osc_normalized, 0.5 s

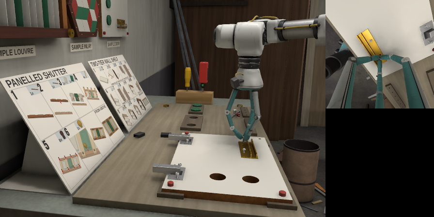R 402 -271 68, 0 0 -100, 6 -100 0, 6, tips 0 -9 199, 8 5 199, -8 5 199. Base. Camera 890 503 360, -28 -93 -23, -96 29 1

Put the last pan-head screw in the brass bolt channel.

[0.019, 0.011, -0.049, 0.000, 0.000, 0.000, 1.00, 0.000, 0.000, 0.000, 0.000, 0.000, 0.000, 0.000, 0.000, 0.000, 0.000, 0.000, 0.000]
